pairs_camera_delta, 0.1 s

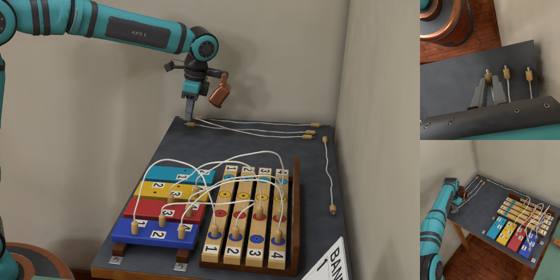R -65 -75 1512, -17 88 45, 14 -43 89, 13. Base. Camera 642, 0 -90 -43

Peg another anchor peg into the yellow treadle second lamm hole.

position x=+0 y=-6 z=-4 rotation rx=+0.0 ry=+0.4 rz=-0.3 grip=-13 | base forward=+0 left=+0 turn_left=+0.0
